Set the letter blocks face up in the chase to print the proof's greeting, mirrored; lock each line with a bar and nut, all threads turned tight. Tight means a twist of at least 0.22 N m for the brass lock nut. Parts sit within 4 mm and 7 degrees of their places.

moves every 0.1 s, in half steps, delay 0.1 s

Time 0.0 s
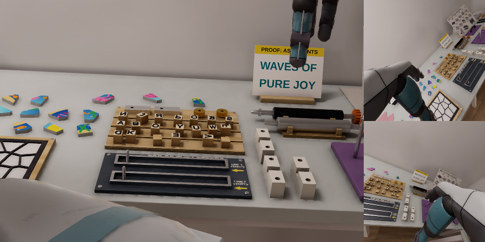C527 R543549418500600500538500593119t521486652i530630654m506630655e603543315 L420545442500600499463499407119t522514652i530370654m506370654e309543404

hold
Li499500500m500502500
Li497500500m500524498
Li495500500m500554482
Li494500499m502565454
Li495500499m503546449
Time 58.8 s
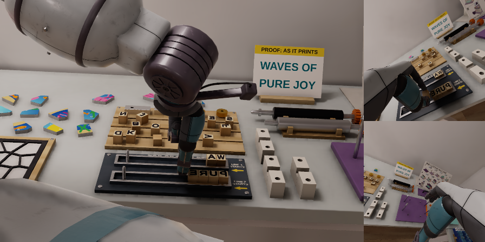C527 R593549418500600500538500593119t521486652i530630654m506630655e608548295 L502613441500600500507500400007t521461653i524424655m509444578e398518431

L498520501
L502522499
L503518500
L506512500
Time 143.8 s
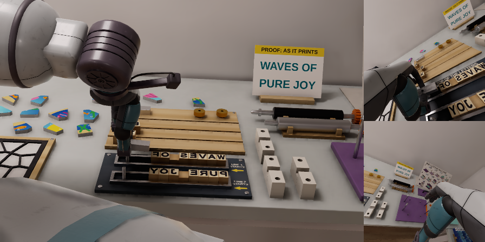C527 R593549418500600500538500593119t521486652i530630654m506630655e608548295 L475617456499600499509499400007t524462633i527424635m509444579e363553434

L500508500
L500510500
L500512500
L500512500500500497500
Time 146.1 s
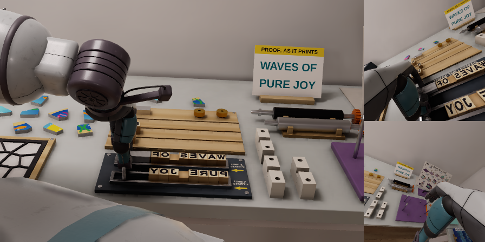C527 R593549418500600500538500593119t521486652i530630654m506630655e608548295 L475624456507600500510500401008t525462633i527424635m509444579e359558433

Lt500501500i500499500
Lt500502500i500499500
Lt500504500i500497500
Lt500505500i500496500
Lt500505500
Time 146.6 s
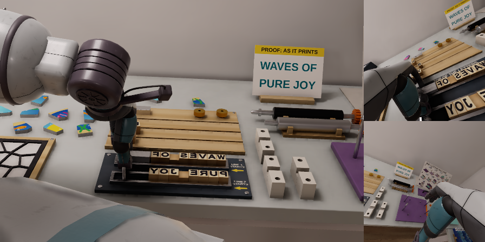C527 R593549418500600500538500593119t521486652i530630654m506630655e608548295 L475624456507600500510499401010t525463633i527422635m509444579e359558433

Li500499500
L500498494501500502500t500505501
L500486494501500507500i500501500
L503474497502500514500
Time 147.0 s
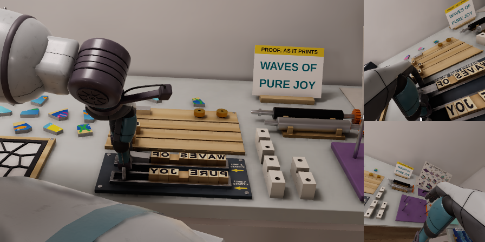C527 R593549418500600500538500593119t521486652i530630654m506630655e608548295 L475624456506600499511499401012t525464633i527419635m509444579e359558433

L505458515500502513500t499506501
L504454539
L500466574500502500500t499498500i499499500m500501505e496478498
L498486596t499496500m500502509e497488500
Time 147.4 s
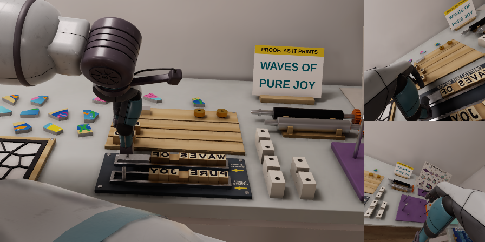C527 R594549418500600500538500593119t521486652i530630654m506630655e608548295 L475616461500600499510499400017t525470634i527420635m509444579e362554434

L496496609500504500500t500496499m500502509e500494500
L497500610m500500507e507502502
L500498611502504499500m500500505e510500502
L499502606503504497500e510504502
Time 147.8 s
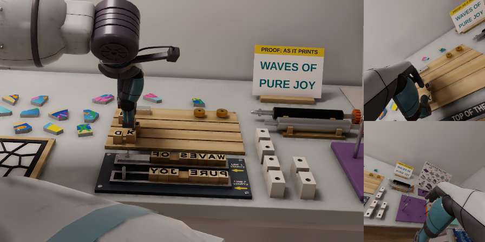C527 R593549418500600500538500593119t521486652i530630654m506630655e608548295 L474615480499600498508499400012t524465633i526419635m509446589e363552434

L498502599503504497500m500500502e517504504
L497504592503504500500e520506504
L499510575e515508503
L500514558e515508503
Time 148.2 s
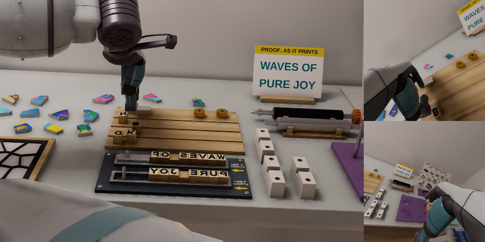C527 R593549418500600500538500593119t521486652i530630654m506630655e608548295 L474616500499600498505498400012t524465633i526419635m509446592e367553435

L500514537
L500510521
L501504510
L500502506502500499500
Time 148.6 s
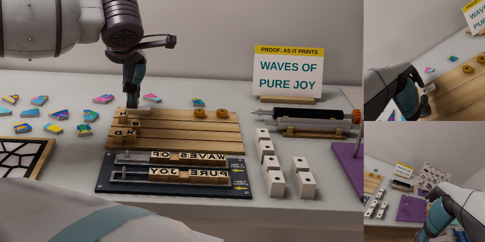C527 R593549418500600500538500593119t521486652i530630654m506630655e608548295 L474618509499600499505499400012t524465633i526419635m509446592e369554435

hold
hold
hold
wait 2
L500510513500504500500
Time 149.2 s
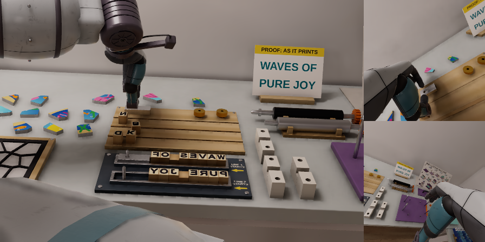C527 R593549418500600500538500593119t521486652i530630654m506630655e608548295 L474618510500600500505500400012t524465633i526419635m509446592e369555435

L501522523500506500500
L500530521500506500500
L501530510
L500526503
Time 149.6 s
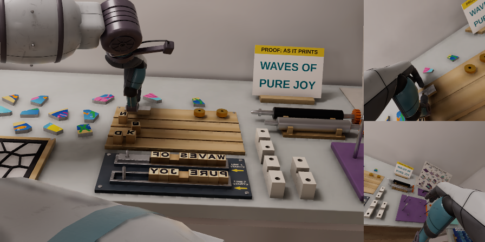C527 R593549418500600500538500593119t521486652i530630654m506630655e608548295 L474623513500600499501499400012t524465633i526419635m509446592e370557435

L500520500
L500512500
L501506502
hold
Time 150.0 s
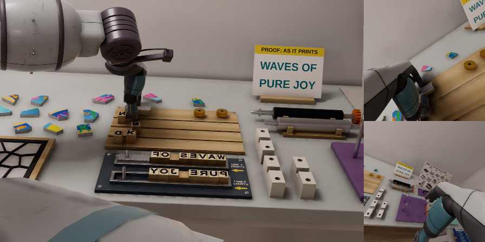C527 R593549418500600500538500593119t521486652i530630654m506630655e608548295 L474626513500600500501500400012t524465633i526419635m509446592e370559435

L500502500
hold
Lt500500501
Lt499499501i500501501
Lt500495500i501505500
hold
Li500505500
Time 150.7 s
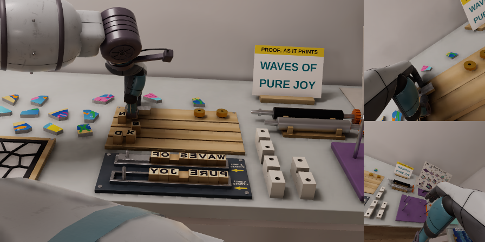C527 R593549418500600500538500593119t521486652i530630654m506630655e608548295 L474626513500600500501500400010t524463633i526421635m509446592e370559435

Lt500502500i500501500
Lt500499499i500502499m500500498
Lt501496498i501504498m500501496
hold
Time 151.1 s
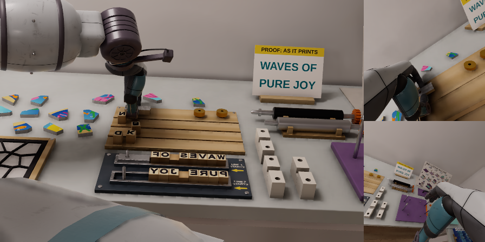C527 R593549418500600500538500593119t521486652i530630654m506630655e608548295 L474627513500600500501500400008t524463633i526423635m509446592e370559435

Lt501495498i501505498m500500496
Lm500500496
Lt500495499m500500496
Lm500500496
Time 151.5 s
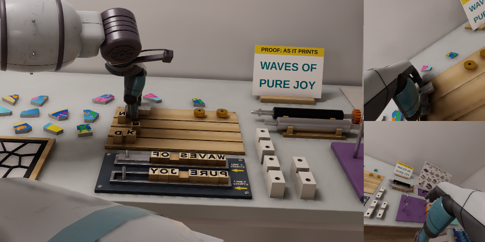C527 R593549418500600500538500593119t521486652i530630654m506630655e608548295 L474627513500600500501500400006t525462632i527424635m509446587e370560435

Lm500500496
L500498500
L500488500m500499497e500490500
L502474499e497480500
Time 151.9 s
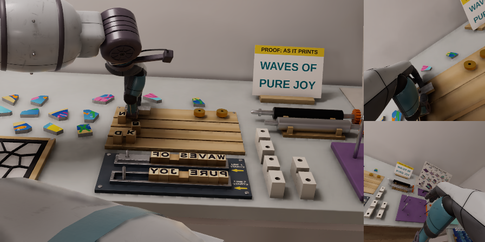C527 R593549418500600500538500593119t521486652i530630654m506630655e608548295 L474627513500600500501500400006t524462633i527424635m509446582e370559435

L499452490e492474499
L499442474m500499499e485474497
L503450445e474476494
L502472414e471484494
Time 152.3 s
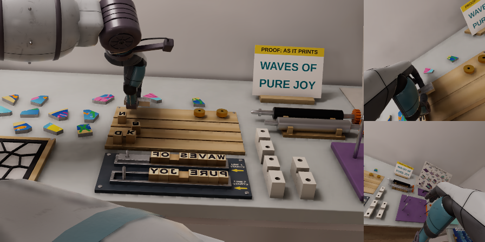C527 R593549418500600500538500593119t521486652i530630654m506630655e608548295 L474619511500600500501500400007t524461633i527424635m509445580e369555435

L502492395e471492494
L504496391e474494494
L505500393497498500500e480496496
L505502393e483498496
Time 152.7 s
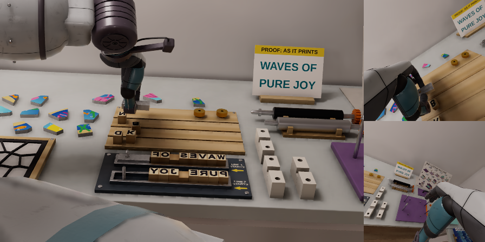C527 R593549418500600500538500593119t521486652i530630654m506630655e608548295 L474615492500600501501501400007t524461633i527424635m509444579e363553434

L504502391e490500498
L504500391e496498498
L504502391e503500500
L505502393498498501500e510498502
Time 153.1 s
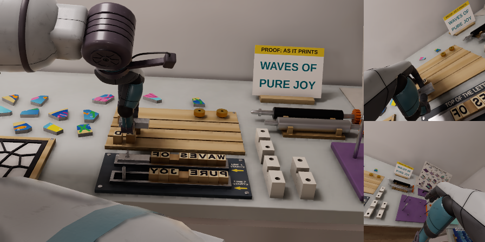C527 R593549418500600500538500593119t521486652i530630654m506630655e608548295 L475614473501600500502500400007t524461633i527424635m509444579e360552433

L503506400e514502504
L504506412e517502504
L503508429e514504504
L504510444e514506504
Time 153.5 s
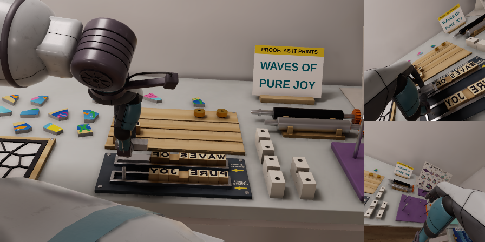C527 R593549418500600500538500593119t521486652i530630654m506630655e608548295 L476615450501600501503501400007t524461633i527424635m509444579e362553434

L502512462e513506502
L502508477
L501504489
L502502496
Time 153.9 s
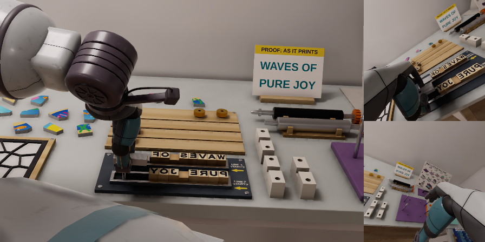C527 R593549418500600500538500593119t521486652i530630654m506630655e608548295 L477617441500600500503500400007t524461633i527424635m509444579e364554434

hold
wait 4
L500500500
L500504500500502500500
L502508499500504500500
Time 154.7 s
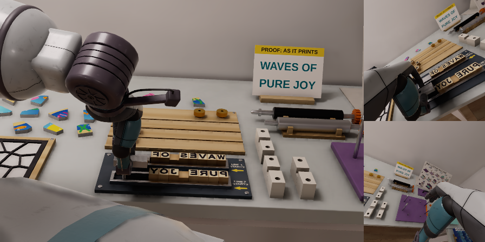C527 R593549418500600500538500593119t521486652i530630654m506630655e608548295 L477617441500600500503500400007t524461633i527424635m509444579e364554434

L502510499
L500510500
L500512500500500497500
L500512500500500494500
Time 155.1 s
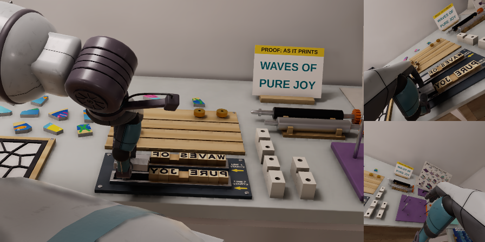C527 R593549418500600500538500593119t521486652i530630654m506630655e608548295 L477619441500600500501500400007t524461633i527424635m509444579e364555434

L497512500501500492500
L497512500501500492500
L499512498501500492500
L500512500
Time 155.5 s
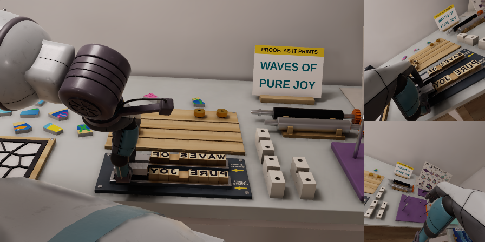C527 R593549418500600500538500593119t521486652i530630654m506630655e608548295 L477621441504600500501500400007t524461633i527424635m509444579e361557433

L500512500
L500510500
L500508500
hold
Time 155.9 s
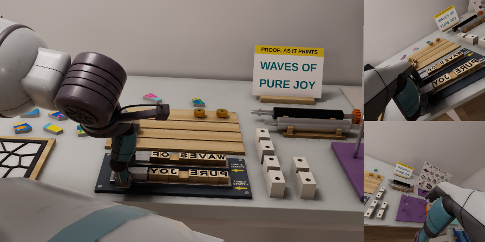C527 R593549418500600500538500593119t521486652i530630654m506630655e608548295 L477624440507600500501500400007t524461633i527424635m509444579e360559433

L500500500
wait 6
Lt500498499i500502499
Lt500501500i500500501
Li500499500
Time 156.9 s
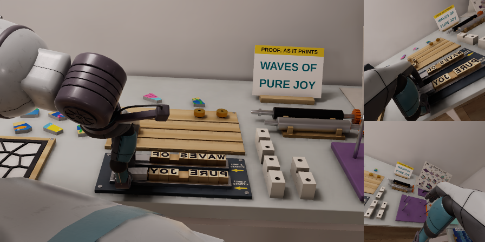C527 R593549418500600500538500593119t521486652i530630654m506630655e608548295 L477624440507600500501500400007t524461633i527423635m509444579e360560433

Lt500501500
Li500498500
Lt500502500i500498500
Lt500503500i499497500
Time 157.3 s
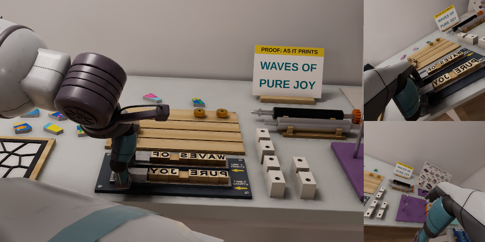C527 R593549418500600500538500593119t521486652i530630654m506630655e608548295 L477624440507600500501500400009t524463633i527422635m509444579e360560433

hold
Li499497500
Lt500499500i500498500
L501492502500500506500t500499500m500500501
L503476500499500511500m500501502
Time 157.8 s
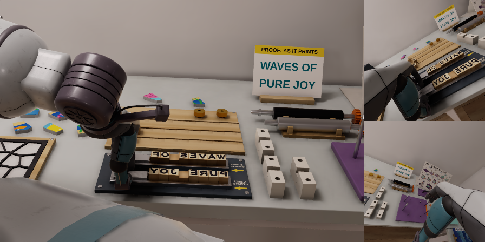C527 R593549418500600500538500593119t521486652i530630654m506630655e608548295 L477624440507600500501500400014t524466633i526419635m509444579e360560433

L504458499500500513500i500501500m500501505
L502448499m500500507
L500450500m500500508e508470501
L498464501m500500507e497476500
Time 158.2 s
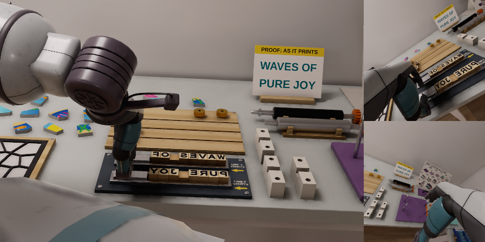C527 R594549418500600500538500593119t521486652i530630654m506630655e608548295 L477617440500600500501500400012t524465633i526419635m509445584e364555434

L500480500498500501500i500499500m500500505
Lm500500503
hold
Lm500500501
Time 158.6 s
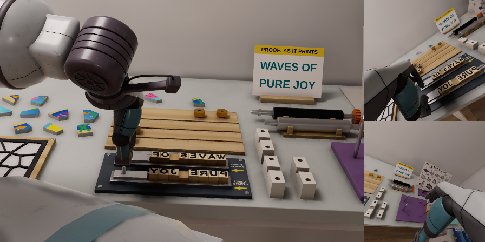C527 R593549418500600500538500593119t521486652i530630654m506630655e608548295 L477612440500600500501500400012t524465633i526418635m509445592e364552434

hold
Lt500502503i500498504m500500502
Lt501510512i499487514m499498517
Lt501523519i501470519m498484541
Lt500538516i504461513m499447555
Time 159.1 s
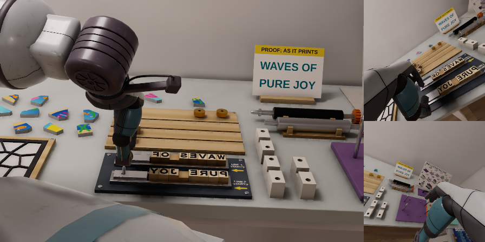C527 R593549418500600500538500593119t521486652i530630654m506630655e608548295 L477612440500600500501500400015t524466635i526416638m508446594e364552434

Lt500537506i506473504m501436540
Lt497523499i507489499m502447516
Lt497510498i505494498m502472501
Lm501488500
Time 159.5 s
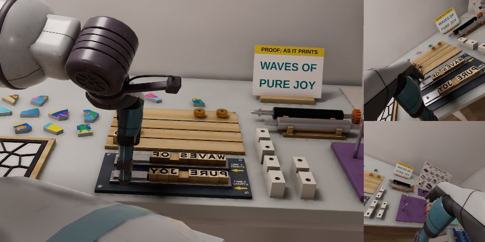C527 R593549418500600500538500593119t521486652i530630654m506630655e608548295 L477612440500600500501500400111t524510653i531375655m508382655e364552434

hold
L501500502t500493501i500505501m500503500
L508500512t500489502i500510502m500508500
L516500525502498499500t500488501i500512501m500511500
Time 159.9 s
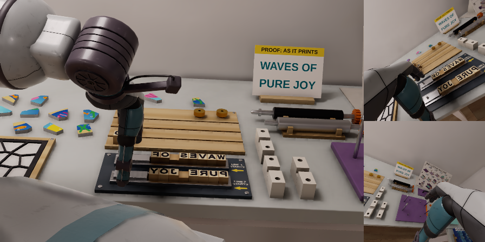C527 R593549418500600500538500593119t521486652i530630654m506630655e608548295 L477612441500600500501500400119t521512652i534372654m509371655e364552434

L529498543502492499500t500489500i500511500m500511500
L544498560500488500500t500490500i500510500m500511500e545498509
L555498577500480500500t500490500i500510500m500510500e567496511
L561500587500474500500t500490500i500510500m500510500e580498510
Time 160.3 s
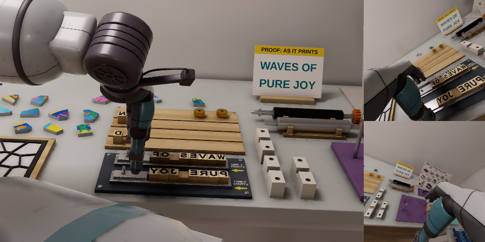C527 R593549418500600500538500593119t521486652i530630654m506630655e608548295 L481612447500600500504500400092t522498653i534386655m509384654e370552435

L565500592502470499500t500489500i500510500m500510500e592502508
L567498593502468499500t500490500i500510500m500511500e595502506
L565498592502468499500t500490500i500511500m500511500e599502502
L565498592503468500500t500491500i500511500m500511500e601502498
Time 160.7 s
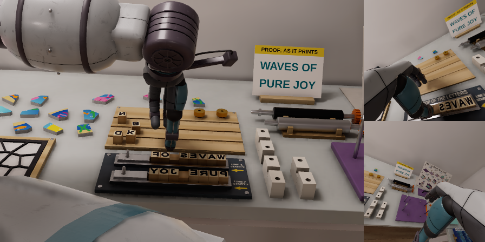C527 R593549418500600500538500593119t521486652i530630654m506630655e608548295 L495611467500600499525499403063t522483653i534401655m509399655e387552437

L565498592503470500500t500491500i500511500m500511500e604500492
L567500593503470500500t500491500i500505500m500505500e613502487
L567498593504470499500t500497500i500504500m500505500e621502481
L565500592504470499500t500497500e630504473
